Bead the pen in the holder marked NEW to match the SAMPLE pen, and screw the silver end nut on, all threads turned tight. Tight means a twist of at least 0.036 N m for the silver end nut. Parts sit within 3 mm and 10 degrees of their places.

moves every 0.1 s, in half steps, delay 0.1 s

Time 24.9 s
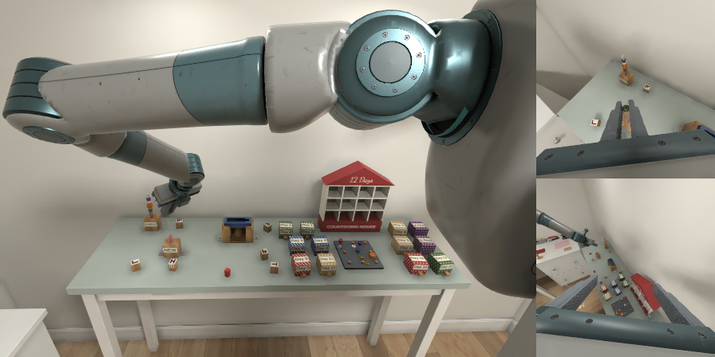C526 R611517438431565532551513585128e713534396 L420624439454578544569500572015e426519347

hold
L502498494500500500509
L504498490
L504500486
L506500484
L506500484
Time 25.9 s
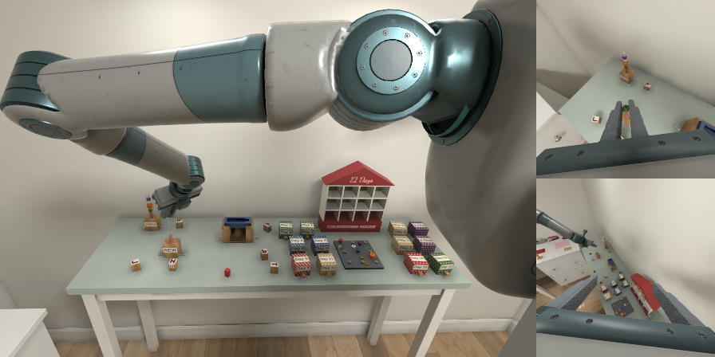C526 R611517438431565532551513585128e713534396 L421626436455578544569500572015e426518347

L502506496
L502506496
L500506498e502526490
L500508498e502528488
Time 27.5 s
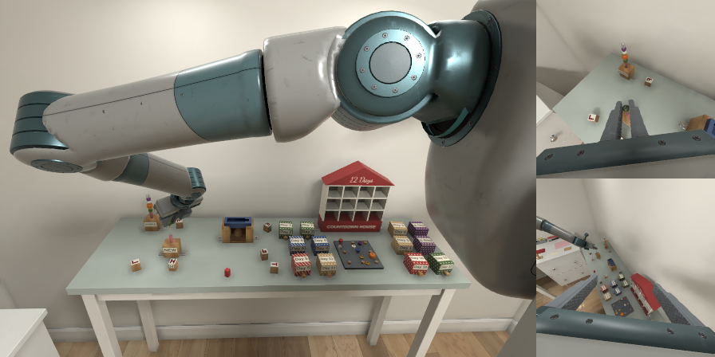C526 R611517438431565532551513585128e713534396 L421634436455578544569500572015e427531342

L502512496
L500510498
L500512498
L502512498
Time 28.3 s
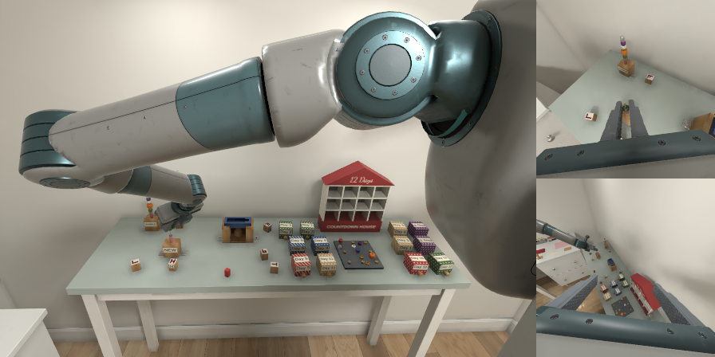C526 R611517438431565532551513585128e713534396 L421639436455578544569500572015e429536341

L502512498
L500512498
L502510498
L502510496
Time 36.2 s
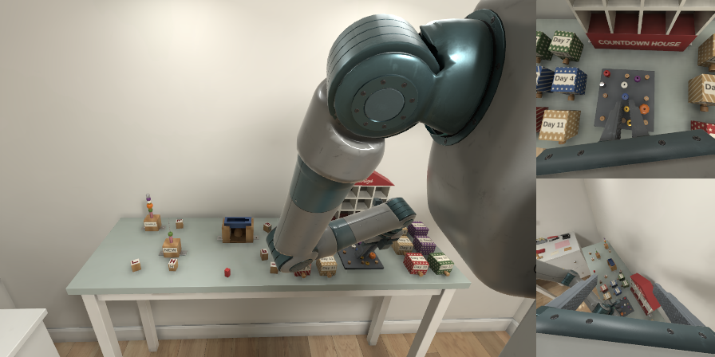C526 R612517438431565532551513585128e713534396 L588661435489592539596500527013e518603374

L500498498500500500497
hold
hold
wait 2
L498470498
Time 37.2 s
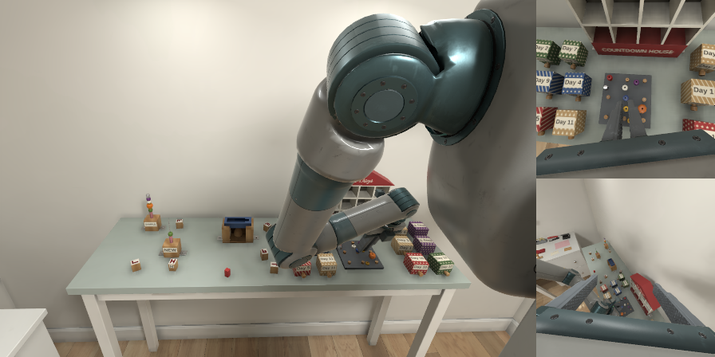C526 R612517438431565532551513585128e713534396 L588648435489592539596500527012e517601377

L468368498500496500500
L442386500500494502500
L418404503500492502500e430452559
L392434503500490502500e390434563
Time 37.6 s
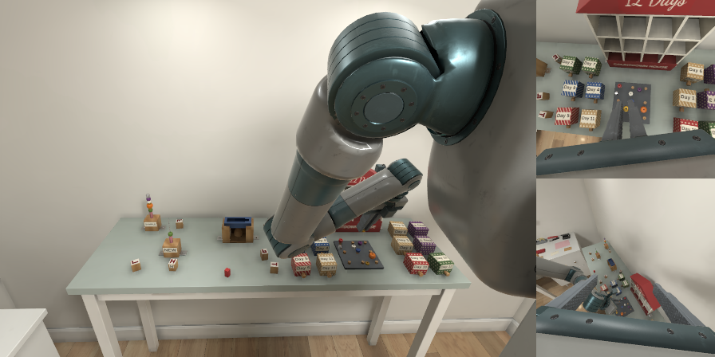C526 R612517438431565532551513585128e713534396 L578627435488591539595499530012e513597383

L372458501500488500500e368436541
L360480499498486500500
L356492499498486500500
L356496501500486502500
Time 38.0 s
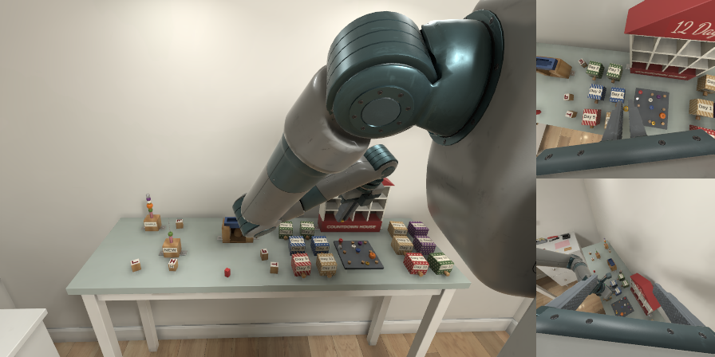C526 R612518439431565532551513585128e713534396 L559623436486592538593499536012e491588386

L358500501500488502500
L358498503500488502500
L358500501500488500500e386450445
L358498503500486500500e392446441
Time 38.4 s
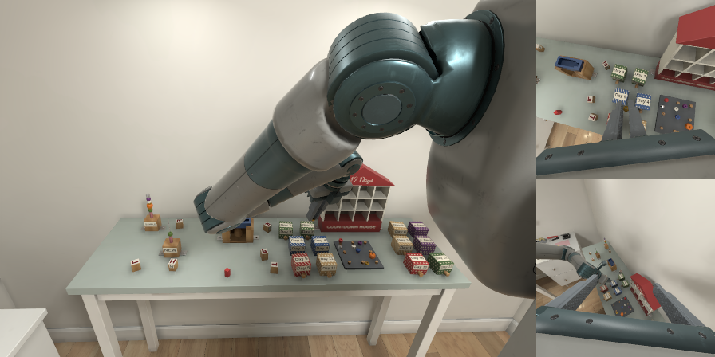C526 R612517438431565532551513585128e713534396 L535623436483591537591500542012e471581378

L358500501500486500500
L360498501500486500500
L360498501500486502500
L360498501500488502500
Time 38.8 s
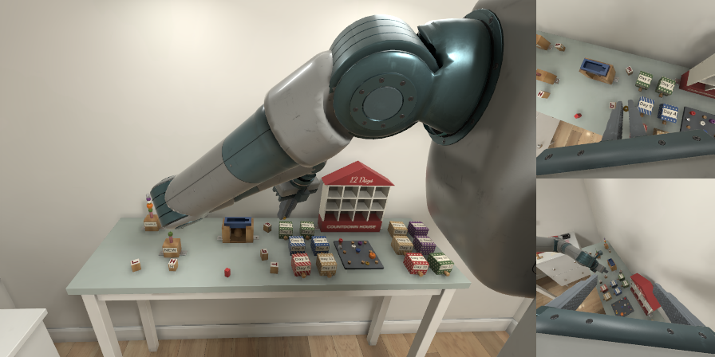C526 R611517438431565532551513585128e713534396 L511624437480592535587500550012e453569367

L360498501500488500500
L360498501500488500500e426420441
L360498501502488500500e434418443
L360498501502488500500e442414450
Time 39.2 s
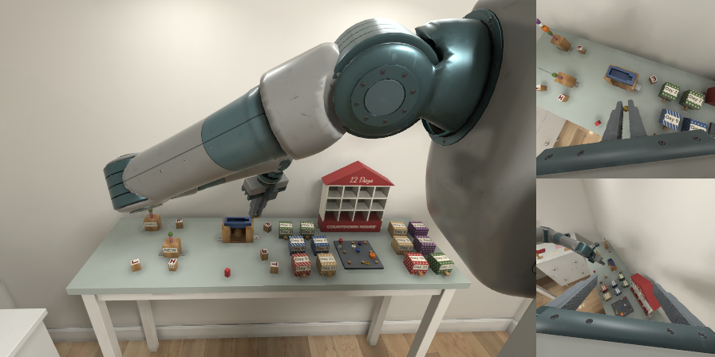C526 R611518438431565532551513585128e713534396 L484624437478592533583500556012e440555358

L360496501500486502500e446406462
L360496501500486502500e454404470
L362496501500486500500e462406476
L360496501500488500500e466406478
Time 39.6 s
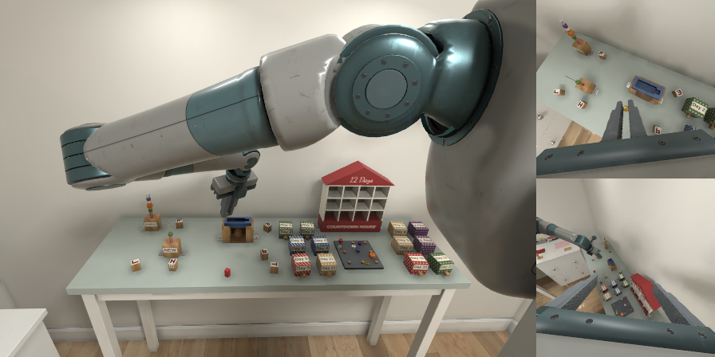C526 R611517438431565532551513585128e713534396 L464624438475592532578500562012e431538351

L360496499500488500500
L360496499500488502500
L362496501502488502500
L368496501502488500500
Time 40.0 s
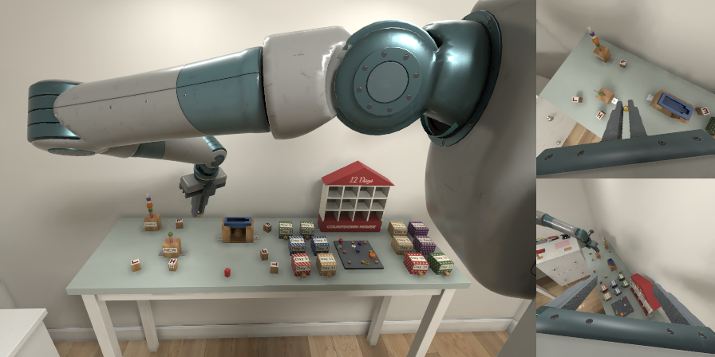C526 R611517438431565532551513585128e713534396 L440624438473592530574500567012e427523349

L378496501500488500500
L400496499500490500500
L428498499
L458500496500496502500
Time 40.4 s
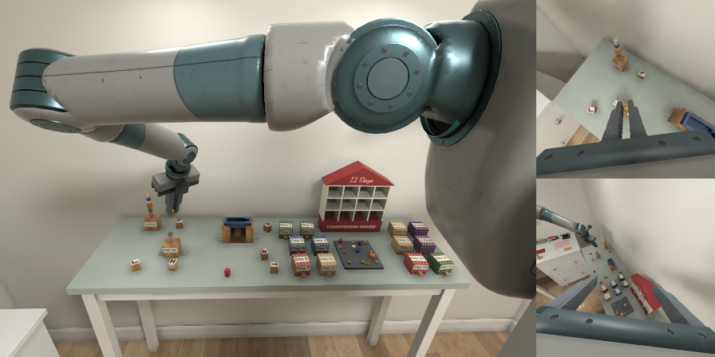C526 R611517438431565532551513585128e713534396 L422624439472592528570500572012e426516350

L482504496
L496504496
hold
hold
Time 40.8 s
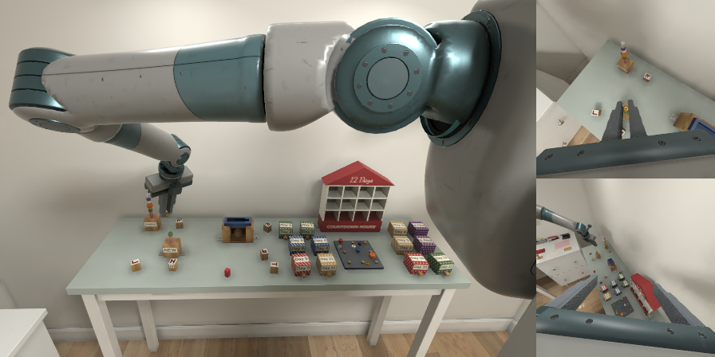C526 R611517438431565532551513585128e713534396 L419625439471592528569500572012e426517349

L502498498
hold
hold
hold
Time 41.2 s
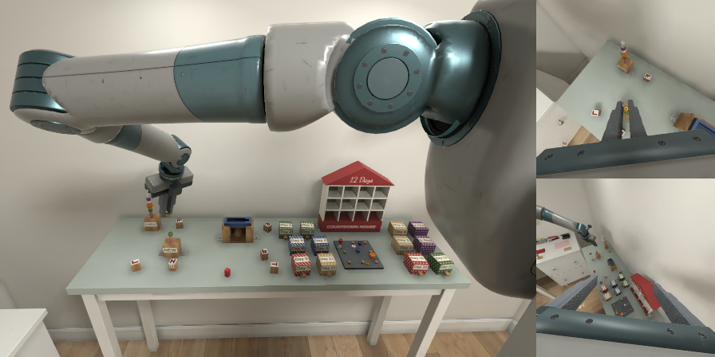C526 R611517438431565532551513585128e713534396 L419626439471591528569500572012e426517349

hold
L504496496
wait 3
L504496496502500500497
L506496492
L508498488
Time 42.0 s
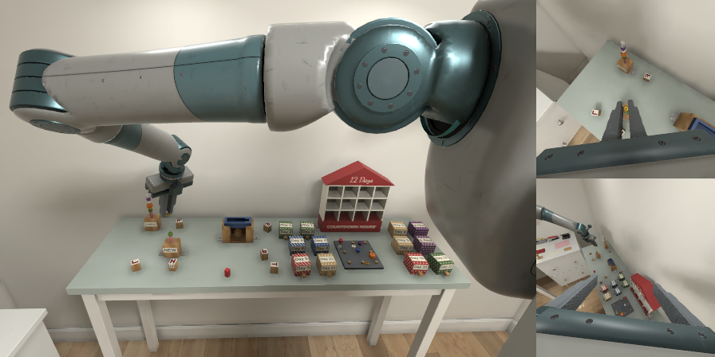C526 R611517438431565532551513585128e713534396 L420625438471591528569500572012e426516349

L508498486
L508500486
L508500488
L506502488
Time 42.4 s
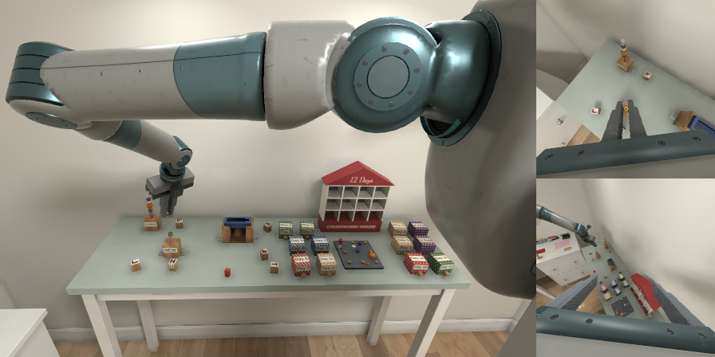C526 R611517438431565532551513585128e713534396 L421626436471591528569500572012e426514349

L506502492
L504504494
L504504496
L502506496
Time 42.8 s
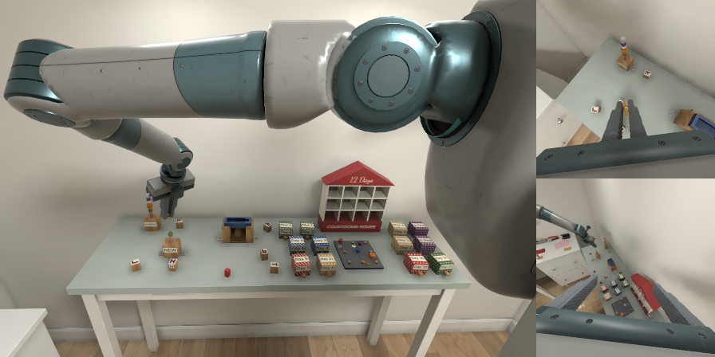C526 R611517438431565532551513585128e713534396 L421627436471591528569500572012e426515349

L500504498
L500506498
L500506498500500500500
L502510498
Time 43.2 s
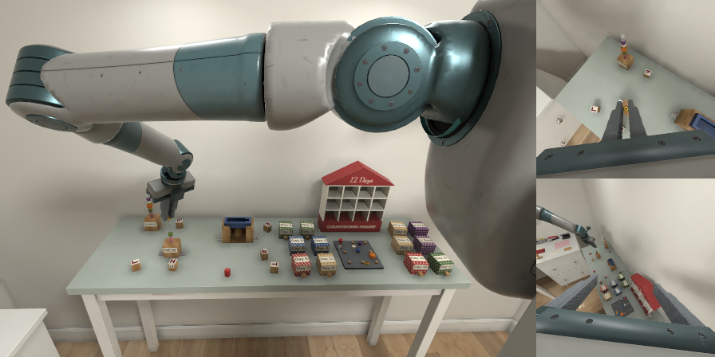C526 R611517438431565532551513585128e713534396 L421628436471591528569500572012e426516349

L502510498
L502512498
L502510496
L502512496
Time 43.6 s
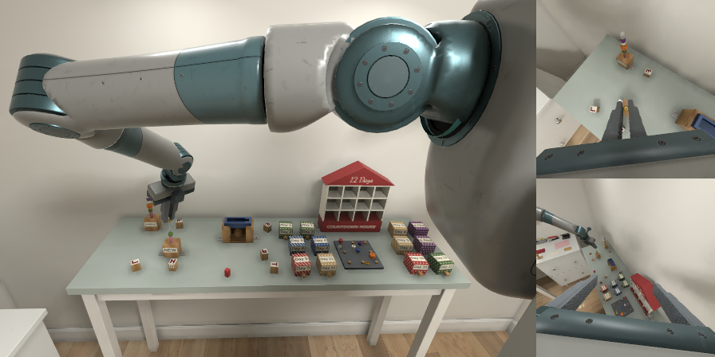C526 R611517438431565532551513585128e713534396 L421631436471591528569500572012e426519349

L502510496
L502512498
L500512498
L500512498
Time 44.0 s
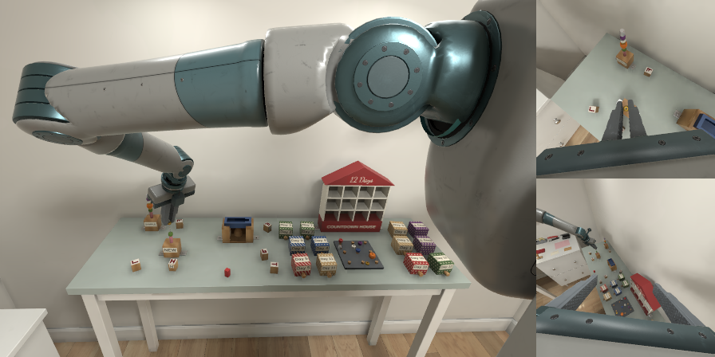C526 R611517438431565532551513585128e713534396 L421633436471591528569500572012e426522348

L500510496
L502510496
L502512496
L502512498
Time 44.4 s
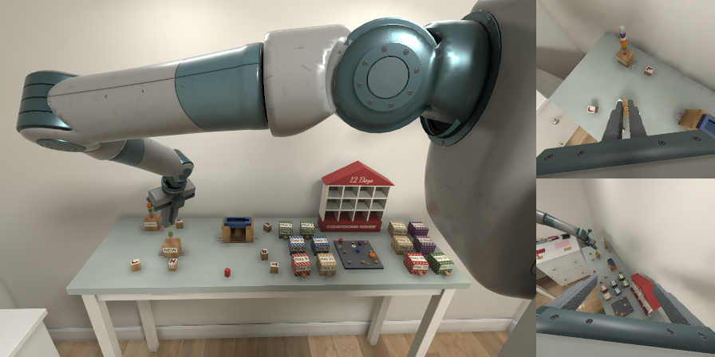C526 R611517438431565532551513585128e713534396 L421635436471591528569500572012e427524348

L502512498
L502510498
L500510498
L500510498
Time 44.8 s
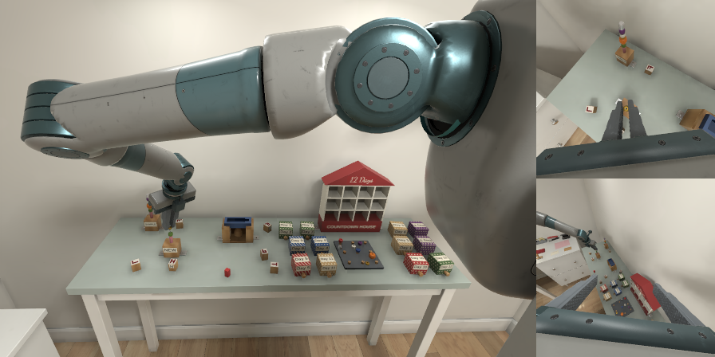C526 R611517438431565532551513585128e713534396 L421638436471591528569500572012e427527348

L502512498
L502510498
L502508498
L502506498
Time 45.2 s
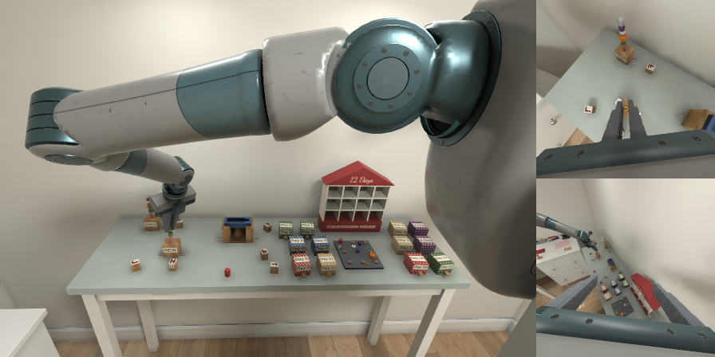C526 R611517438431565532551513585128e713534396 L421640436471591528569500572012e428530348

hold
hold
hold
L500496496500500500512
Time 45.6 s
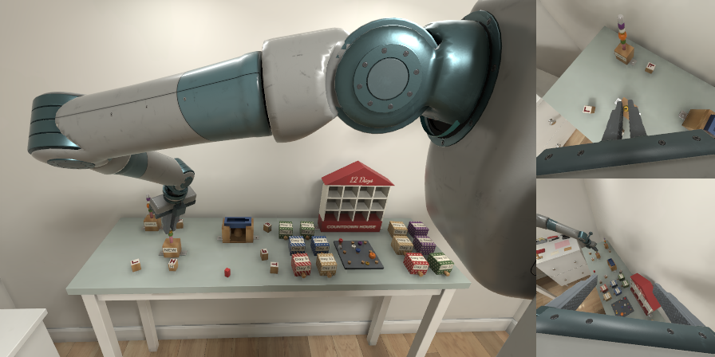C526 R611517438431565532551513585128e713534396 L421641436471591528569500572012e428530348

hold
hold
hold
L502496498
L508478492
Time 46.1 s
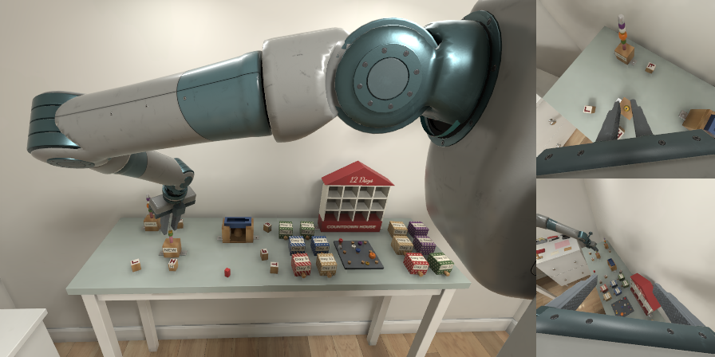C526 R611517438431565532551513585128e713534396 L421641436471591528569500572024e428530348

L516452484
L528426478
L540412472500502500507
L568424475500508500500
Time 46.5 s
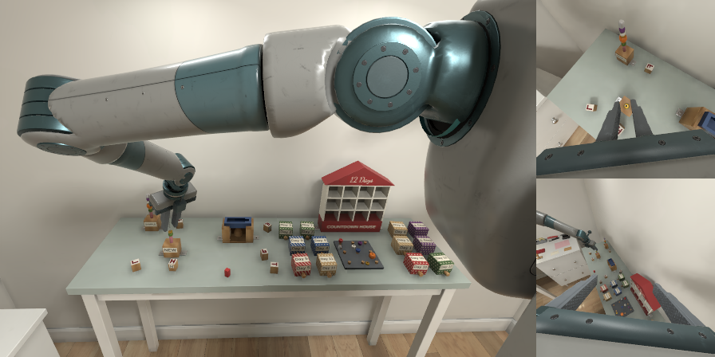C526 R611517438431565532551513585128e713534396 L423633434471591528569500572024e426518349

L596444481502514500500
L622470491502518500500
L634486497502522500500
L640496501504524500500
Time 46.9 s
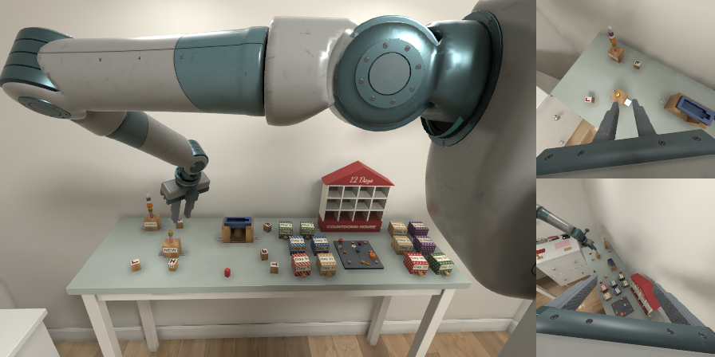C526 R611518438431565532551513585128e713534396 L439625431473591531575499567031e426514349

L642500503504524500500
L642500503504524500500
L644498505504524500500e530628500
L644498503504524502500
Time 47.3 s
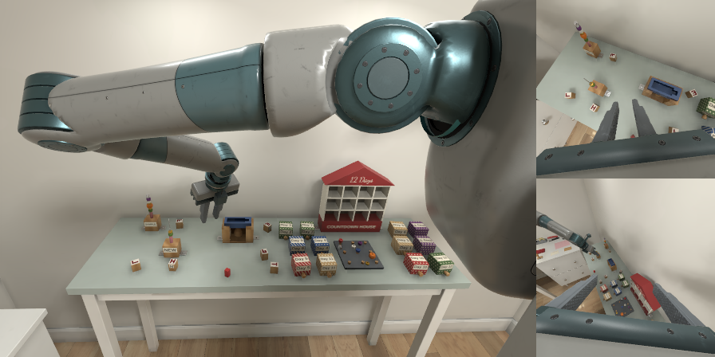C526 R611517438431565532551513585128e713534396 L463625432477590537583498556031e428531348

L644500503504524502500
L642500503504524502500
L642500503504524500500
L644500503504524500500
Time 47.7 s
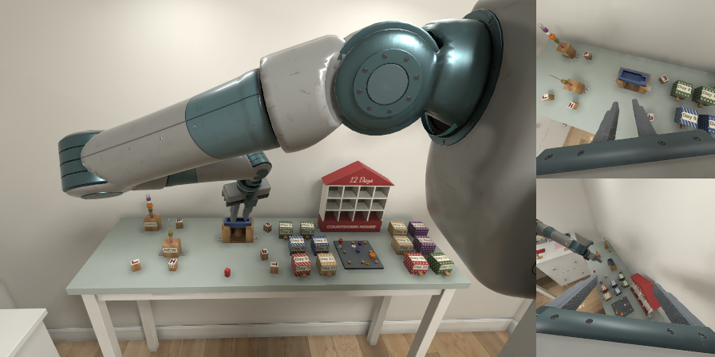C526 R611518438431565532551513585128e713534396 L486625433482589541590498543031e436552352

L644500503504524500500
L644500501504526500500
L644498501504526500500e586596545
L644498501504524500500
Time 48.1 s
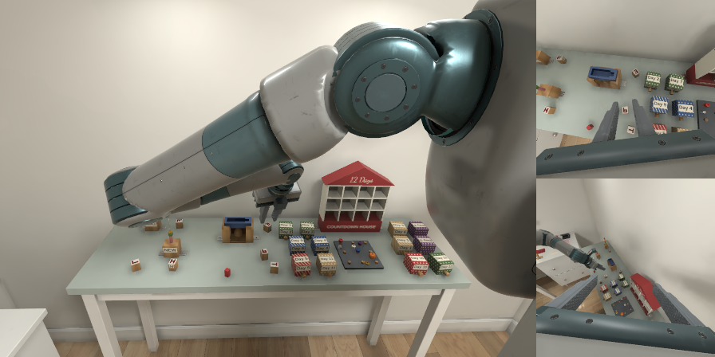C526 R611518438431565532551513585128e713534396 L510625434488588545595498530031e448568359

L644498503504524502500
L642500503504524502500
L644500503504524502500
L644500501504524500500e604562547
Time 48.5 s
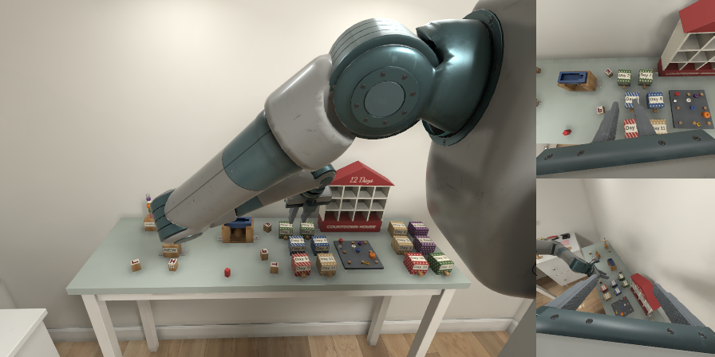C526 R611517438431565532551513585128e713534396 L534626435493587548599498516031e465582367

L644500501504524500500e606556545
L644500499504526500500e606548543
L642500501504526500500e606540547
L642502501504524500500e606534545
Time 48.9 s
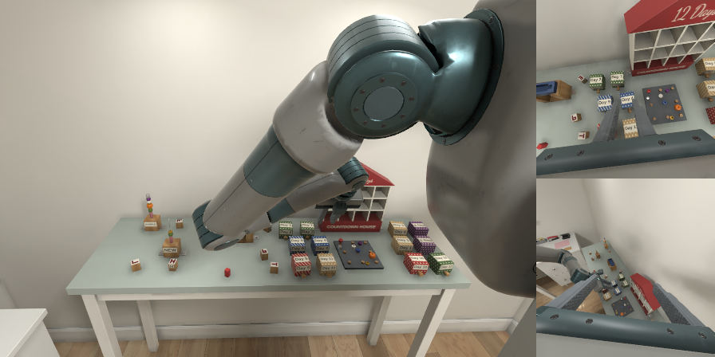C526 R612517438431565532551513585128e713534396 L558626435500586551600499502031e483590375

L642502501504524500500e608528543
L638516501504524500500e604524533
L632532499504524500500
L614556499504520500500
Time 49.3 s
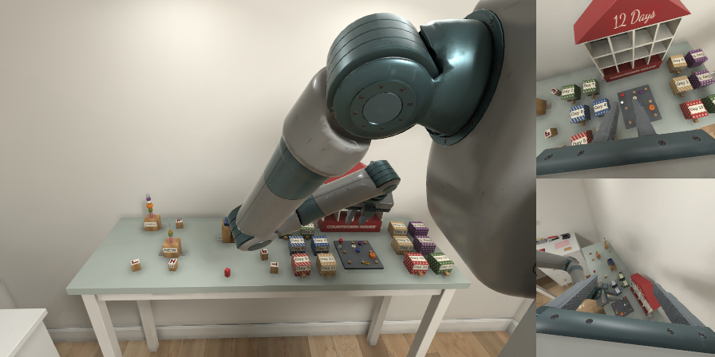C526 R612518438431565532551513585128e713534396 L582628436507585552599500488031e501595381

L590574499502516500500
L562590500502512500500
L538598498
L518588496
